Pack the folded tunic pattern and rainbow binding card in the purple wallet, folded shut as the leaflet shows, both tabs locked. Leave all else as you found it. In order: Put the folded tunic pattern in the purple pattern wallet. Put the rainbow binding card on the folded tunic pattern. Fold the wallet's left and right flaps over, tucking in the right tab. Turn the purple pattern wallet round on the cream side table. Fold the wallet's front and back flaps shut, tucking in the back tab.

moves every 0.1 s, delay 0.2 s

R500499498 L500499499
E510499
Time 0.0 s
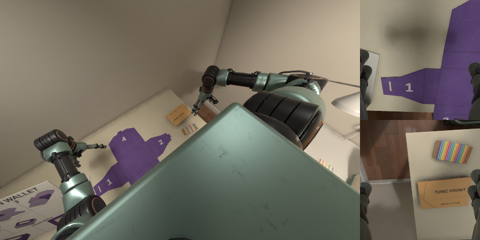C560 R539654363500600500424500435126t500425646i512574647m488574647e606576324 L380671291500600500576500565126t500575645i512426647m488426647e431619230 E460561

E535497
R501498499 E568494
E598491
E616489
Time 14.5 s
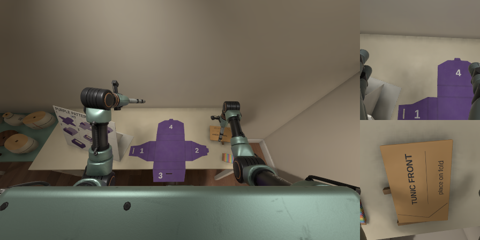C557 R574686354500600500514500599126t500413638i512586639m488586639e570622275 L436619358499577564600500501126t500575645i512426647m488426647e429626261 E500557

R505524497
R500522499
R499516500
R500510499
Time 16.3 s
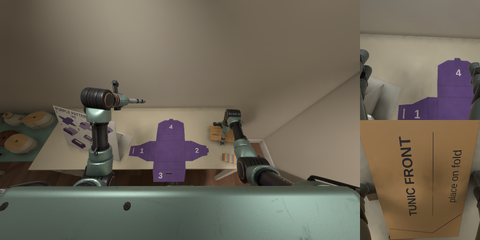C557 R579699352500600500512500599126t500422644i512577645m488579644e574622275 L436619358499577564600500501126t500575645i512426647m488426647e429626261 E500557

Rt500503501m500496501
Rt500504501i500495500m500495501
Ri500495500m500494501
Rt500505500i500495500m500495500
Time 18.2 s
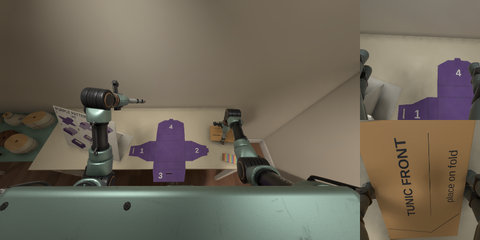C557 R579697352500600500512500599115t500432646i512564647m488564647e574622274 L436619358499577564600500501126t500575645i512426647m488426647e429626261 E500557

R483465506500503500500
R468478513499506500500
R460486517499507500500
R458487517500508500500
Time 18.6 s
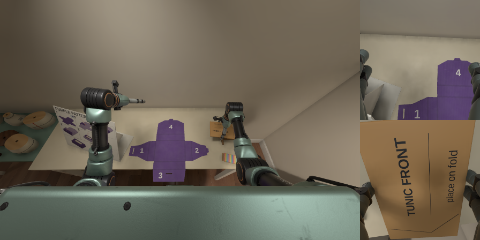C556 R574684354500600501514499599115t500432646i512564647m488564647e573622274 L436619358499577564600500501126t500575645i512426647m488426647e429626261 E500557

R460488516500508500500 L500499499
R460487516500508500500
R460487516500507500500
R463488515501507500500
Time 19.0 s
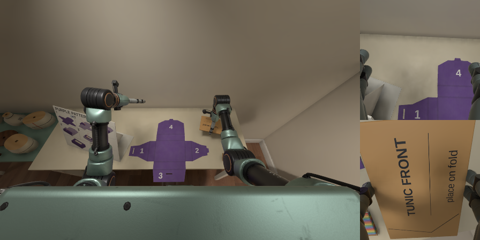C557 R557679361500600500526500597115t500432646i512564647m488564647e561619281 L437619358499577564600500501126t500575645i512426647m488426647e430626260 E500557

R477492509
R492496503
hold
hold
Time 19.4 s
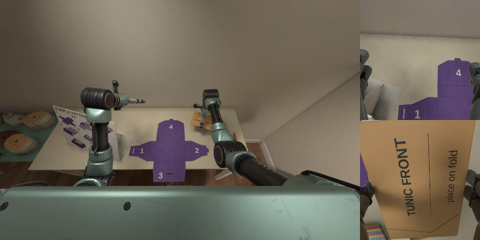C557 R544675367500600500533500594115t500432646i512564647m488564647e552614287 L437619358499577564600500501126t500575645i512426647m488426647e430626260 E500557

R501499498
hold
B497501503
B487503513
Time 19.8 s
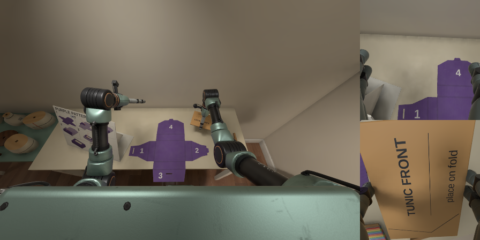C557 R544675367500600500533500594115t500432646i512564647m488564647e551614287 L437619358499577564600500501126t500575645i512426647m488426647e430626261 E500557

B473506527
B459509540
B448511551
B441512558
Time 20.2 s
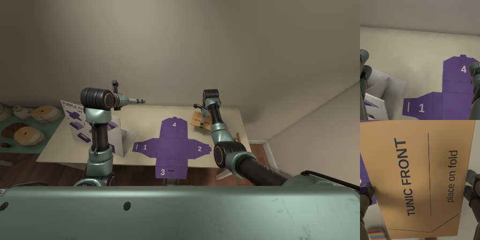C557 R544676365500600500533500594115t500432646i512564647m488564647e552614285 L436619356499577563600500501126t500575645i512426647m488426647e430625260 E500557

B440512559
B441512559
B447511553
B457509543
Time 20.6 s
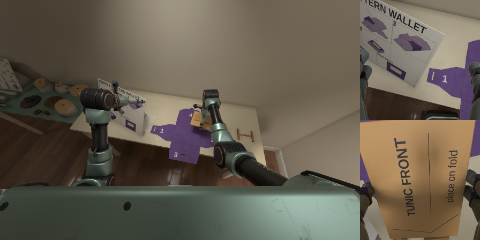C556 R544675367500600501533499594115t500432646i512564647m488564647e555614289 L437619358500577564600500501126t500575645i512426647m488426647e432626266 E500557

B468507533
B483504519
hold
hold
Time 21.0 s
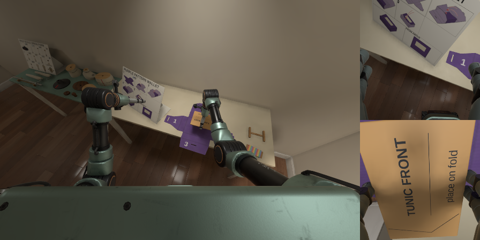C556 R544675368500600501533499594115t500432646i512564647m488564647e553613290 L437618359500577564600500501126t500575645i512426647m488426647e431626264 E500557

hold
hold
hold
hold
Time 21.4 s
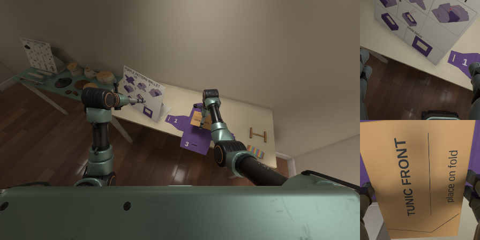C557 R544676366500600500533500594115t500432646i512564647m488564647e551613286 L436619358499577563600500501126t500575645i512426647m488426647e429625259 E500557

hold
hold
hold
hold
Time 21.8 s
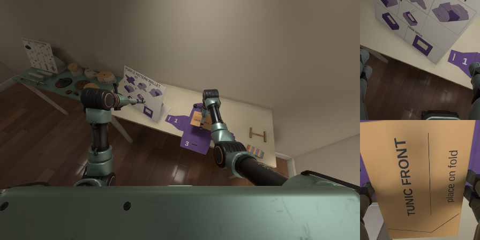C556 R544675367500600500533500594115t500432646i512564647m488564647e552614288 L437619358499577564600500501126t500575645i512426647m488426647e430626261 E500557

R497514502
R494530505500501500500
R493535507
R494533507500502500500
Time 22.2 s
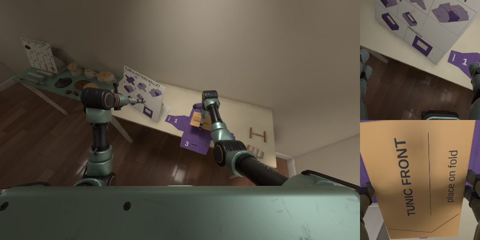C557 R543680368500600500533500594115t500432646i512564647m488564647e551613288 L437619358499577564600500501126t500575645i512426647m488426647e430626261 E500557

R496529505
R499525501
R500517498
R501508497e502472522
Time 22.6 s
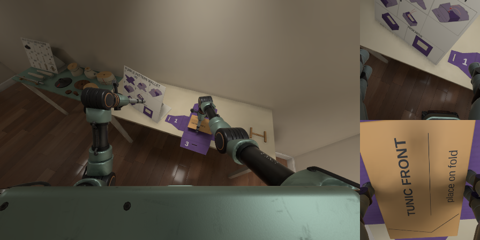C557 R541694370500600499535501594115t500432646i512564647m488564647e552605297 L437619358499577564600500501126t500575645i512426647m488426647e430626260 E500557

Re501479515
hold
hold
hold
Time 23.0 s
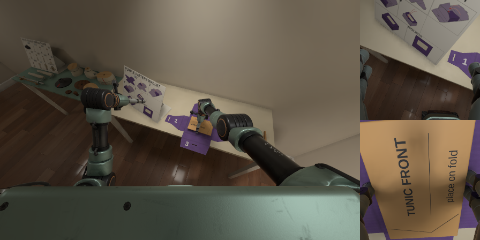C557 R541698370500600500535500594115t500432646i512564647m488564647e552594306 L437619358499577564600500501126t500575645i512426647m488426647e430626260 E500557

hold
Ri500486502
R501500497
R501501496e500511491
R501501495e500513491
Re500506495
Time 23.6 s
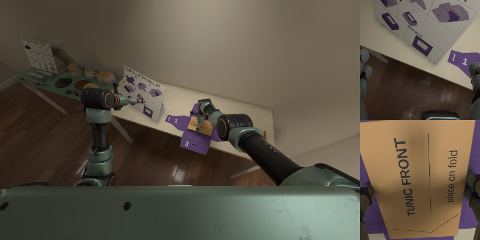C557 R541698370500600500535500594115t500432646i512564647m488564647e552594305 L437619358499577564600500501126t500575645i512426647m488426647e430626260 E500557

hold
hold
R500498498
hold
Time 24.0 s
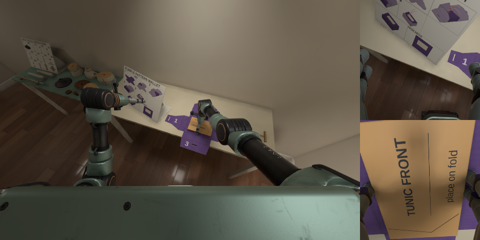C557 R541699370500600500535500594115t500432646i512564647m488564647e552598303 L437619358499577564600500501126t500575645i512426647m488426647e430626261 E500557

hold
R501499497e500497500
Re500495503
hold
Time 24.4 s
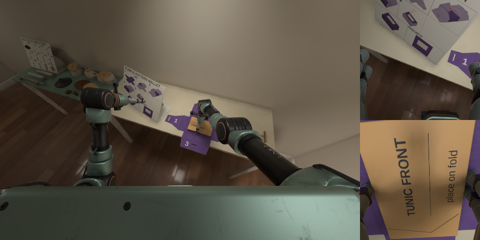C557 R541699370500600500535500594115t500432646i512564647m488564647e552597304 L437619358499577564600500501126t500575645i512426647m488426647e430626261 E500557

R501498498501500500500
Re500499500
hold
hold
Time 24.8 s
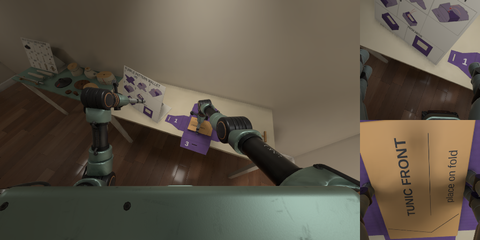C557 R541699370500600500535500594115t500432646i512564647m488564647e552596304 L437619358499577564600500501126t500575645i512426647m488426647e430626261 E500557

R500498497
R498498496e499509494
R496498495e498515489
R496498493e498517487
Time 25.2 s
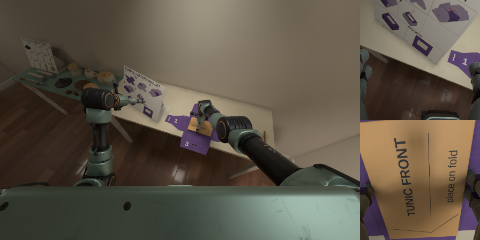C557 R541700370500600501535499594115t500432646i512564647m488564647e552596304 L437619358499577564600500501126t500575645i512426647m488426647e430626260 E500557

R498498494500499500500e499509494
R500500496e500498503
R500502498e501489510
R500502499e501484514
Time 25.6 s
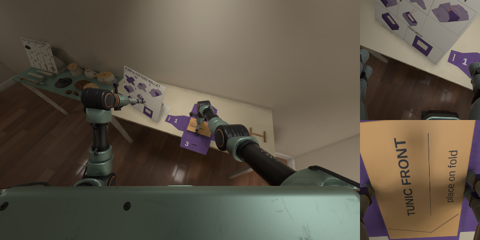C557 R540700368500600500534500594115t500432646i512564647m488564647e552602299 L437619358499577564600500501126t500575645i512426647m488426647e430626260 E500557

R501498498e500499501
Re500505496
hold
hold
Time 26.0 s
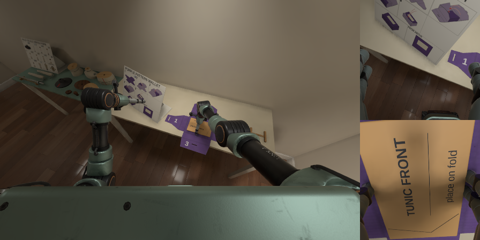C557 R540700368500600500534500594115t500431646i512563647m488564647e552599302 L437619358499577564600500501126t500575645i512426647m488426647e430626261 E500557

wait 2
Rt500512502i500488502m500491502
Rt500505501i500495501m500496501
Rt500499500i500501500m500501500
Rt500499500i500502500m500502500
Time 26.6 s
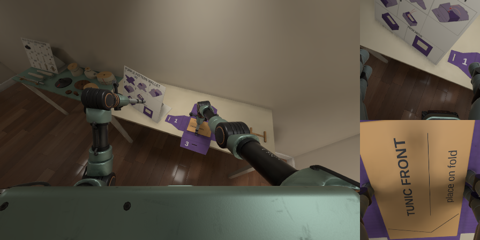C557 R540700368500600500534500594116t500431646i512563647m488564647e552600301 L437619358499577564600500501126t500575645i512426647m488426647e430626260 E500557

R500498498t500498500i500503500m500503500
Rt500497500i500504500m500504500
Rt500493499i500511499m500510499
Rt500492497i500512497m500511497
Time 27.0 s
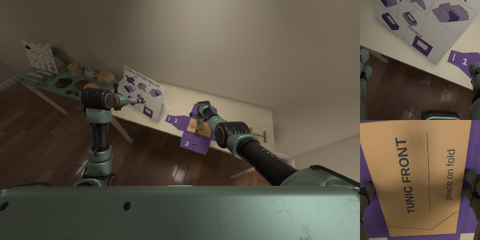C557 R539700368500600500534500594121t500428645i512566647m488567647e552600301 L437619358499577564600500501126t500575645i512426647m488426647e430626260 E500557

hold
Rm500504498
hold
hold
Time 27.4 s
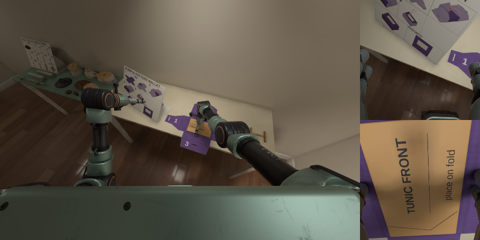C557 R539700368500600500534500594126t500421643i512578644m488578645e552600301 L437619358499577564600500501126t500575645i512426647m488426647e430626260 E500557

hold
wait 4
R500491498
R501483498
R501480496
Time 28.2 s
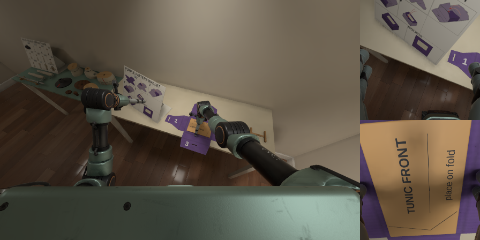C557 R539700368500600500534500594126t500420642i512579644m488579644e552600301 L437619358499577564600500501126t500575645i512426647m488426647e430626260 E500557

R506475495
R513470494
R522471490500501500500
R534481482499502500500
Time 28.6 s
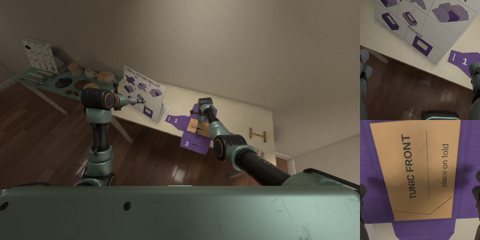C557 R541691368500600501534499594126t500420642i512579644m488579644e551609292 L437619358499577564600500501126t500575645i512426647m488426647e430626260 E500557

R544491476499503500500
R549495473500503500500
R549495473500503500500
R547494474499503500500
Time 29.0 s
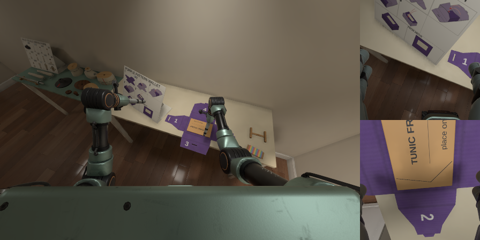C557 R556684360500600500537500593126t500420642i512579644m488579644e557618282 L437619358499577564600500501126t500575645i512426647m488426647e430626260 E500557

R547494474499503500500
R546494474500503500500
R546494474500503500500
R546494474499503500500
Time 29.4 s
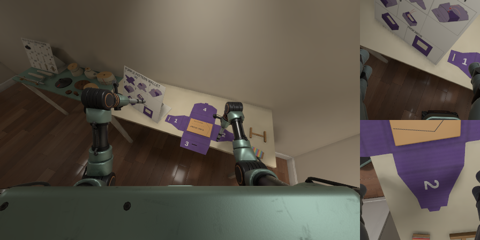C557 R576682349500600500541500591126t500420642i512579644m488579644e572624271 L437619358499577564600500501126t500575645i512426647m488426647e430626261 E500557

R546494474499503500500
R546494474500503500500
R547494474500503500500
R547494473500503500500
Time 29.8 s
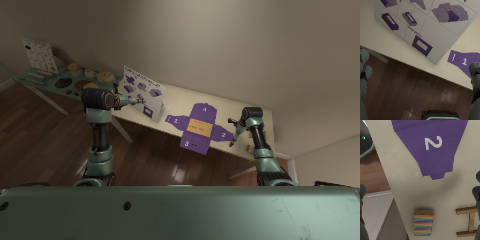C557 R595679339500600500545500589126t500420642i512579644m488579644e590623261 L437619358499577564600500501126t500575645i512426647m488426647e429626261 E500557

R546494474500503500500
R545494474500503500500
R545493475500503500500
R547493474500503500500
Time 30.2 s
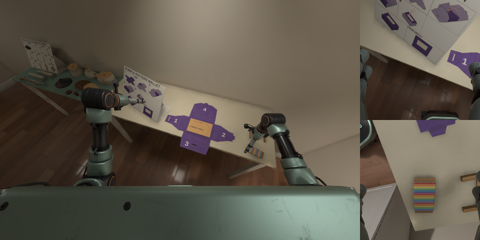C556 R615677329500600500549500587126t500420642i512579644m488579644e609615250 L436619358499577564600500501126t500575645i512426647m488426647e429626261 E500557

R539494478500503500500
R521496487
R505498496
hold
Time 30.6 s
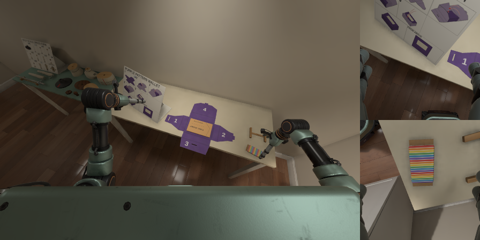C556 R632675319500600500553500585126t500420642i512579644m488579644e625602242 L436619358499577564600500501126t500575645i512426647m488426647e429626261 E500557

hold
R499499499
R500500498t500504503i500498501m500497502
R499510499t500512503i500490503m500489502
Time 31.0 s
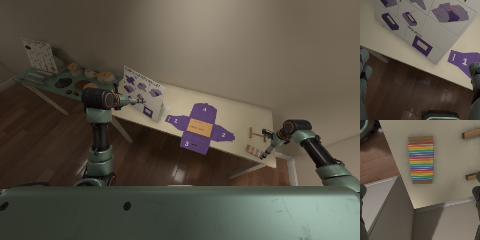C557 R633675319500600500553500585126t500420642i512579644m488579644e627600241 L437619358499577564600500501126t500575645i512426647m488426647e430626261 E500557

R498523501t500513503i500489503m500487502
R497530502500501500500i500491502m500489501
R498531502t500502500i500487501m500488500
R498530501t500503500i500488500m500488500
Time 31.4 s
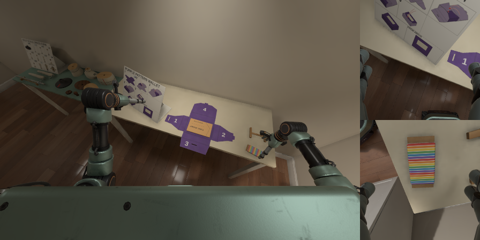C556 R633682320500600500553500585120t500431646i512570646m488567647e623604243 L436619358499577564600500501126t500575645i512426647m488426647e429626261 E500557

R499529500t500508500i500489500m500488500
R499525498t500509500i500489500m500495500
R499520498t500509500i500495500m500495500
R499512499t500508500i500495500m500495500
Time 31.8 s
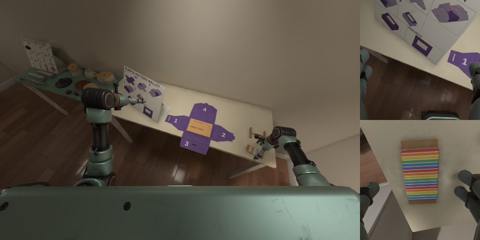C557 R632695320500600499554501584100t500438646i512556647m488553647e615611246 L437619358499577564600500501126t500575645i512426647m488426647e429626261 E500557

Rt500508500i500496500
Rt500498500i500498500m500498500
Rt500502500i500494500m500494500
Rt500503499i500499500m500499500
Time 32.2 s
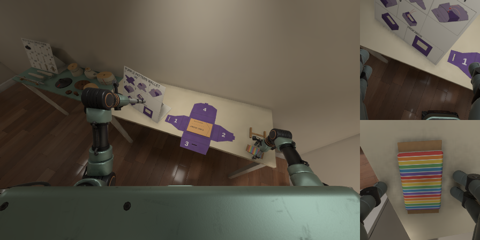C557 R632699320500600500554500584085t500448646i512550647m488549647e612614248 L436619358499577564600500501126t500575645i512426647m488426647e429626261 E500557

R500499499t500503499
Rt500506500i500497500m500498500
R500500499t500502500i500501500m500501500
R499502499t500501500i500501500
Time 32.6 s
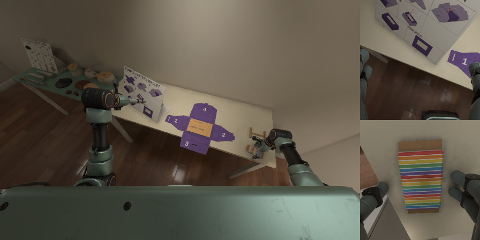C556 R632699320500600500554500584081t500449645i512548647m488547647e612614248 L436619358499577564600500501126t500575645i512426647m488426647e429626261 E500557

R499503499m500502500
R499503500
R500502500
R499499499
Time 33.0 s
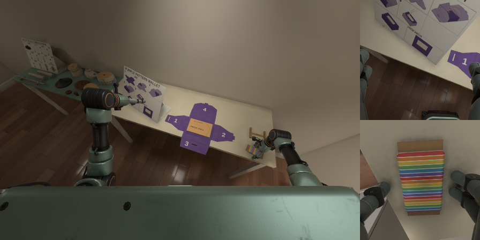C556 R632701320500600500554500584079t500451645i512548647m488547647e612614248 L436619358499577564600500501126t500575645i512426647m488426647e429626261 E500557

hold
Rm500501500
hold
hold
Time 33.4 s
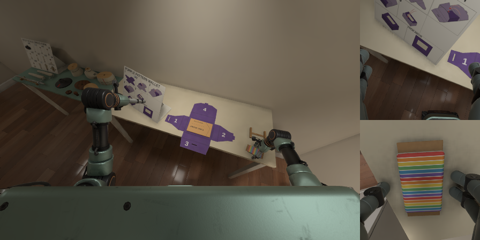C556 R632701320500600500554500584080t500451645i512548647m488547647e612614248 L436619358499577564600500501126t500575645i512426647m488426647e429626261 E500557

hold
R500499499t500505500i500495500m500495500
hold
Rm500495500
Rt500502500i500495500m500495500
Rt500504500i500495500m500495500
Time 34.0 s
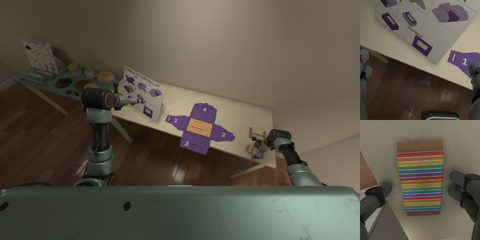C556 R632701320500600500554500584074t500454645i512545647m488545646e612614248 L437619358499577564600500501126t500575645i512426647m488426647e429626261 E500557

Rt500504500i500495500m500495500
Rt500505500i500495500m500495500
Rt500505500i500495500m500495500
Rt500505500i500495500m500495500
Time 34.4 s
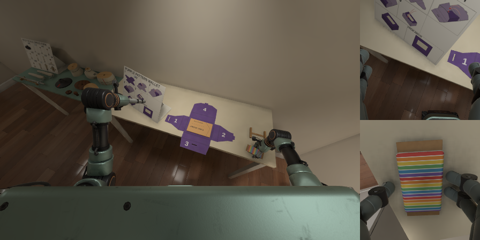C556 R632701320500600500554500584065t500458645i512541647m488540646e612614248 L436619358499577564600500501126t500575645i512426647m488426647e429626261 E500557

Rt500505500i500495500m500495500
Rt500505500i500495500m500495500
Rt500499500i500495500m500499500
Rt500502500i500499500m500498500
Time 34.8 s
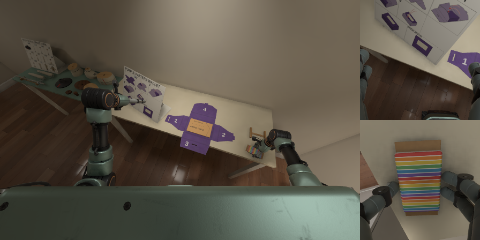C556 R632701320500600500554500584054t500464646i512536647m488535647e612614248 L436619358499577564600500501126t500575645i512426647m488426647e429626261 E500557

Rt500508498i500496499m500495499
Rt500514498i500492499m500491499
Rt500514497i500490498m500489498
Rt500514497i500489498m500488498
hold
R500500499
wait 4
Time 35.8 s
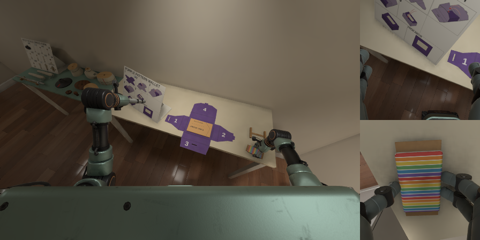C556 R633701320500600500554500584051t500466645i512534646m488534646e612614249 L437619358499577564600500501126t500575645i512426647m488426647e430626261 E500557

hold
R499497500 L500503499499506504500
R499493500 L500506498497512510500
R499486501 L500511498495519515500
R500480500 L501514498493525518500
R499474499 L501515497492528520500
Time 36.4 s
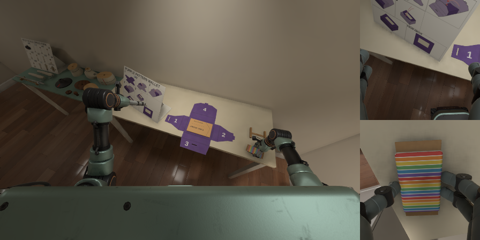C556 R632699320500600500554500584051t500466645i512534646m488534646e612614248 L437621358499579562599510489126t500575645i512426647m488426647e430626261 E500557

R498472500 L500515497492529520500
R490476504500499501500 L500515498493530518500
R479482510500498501500 L500515498493531517500
R466488518500497500500 L500516498492531517500
